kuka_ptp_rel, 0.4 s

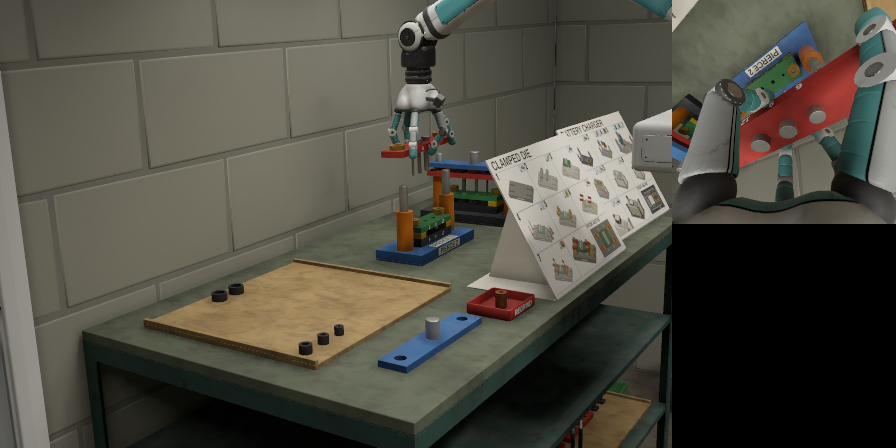R joints 7 51 68 0 60 -10, 734 -78 248, 1 -1 -100, 100 6 1, 49, tips 0 -31 145, 99 -35 138, 18 29 146, -17 28 147, -99 -36 138. Torso joints 863. Base. Camera -247 1588 544, 58 -78 -23, -81 -58 -4

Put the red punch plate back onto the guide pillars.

PTP_REL {A1 2.98, A2 6.19, A3 -5.12, A4 0.15, A5 -0.91, A6 -2.08}
GRIP(33.4)
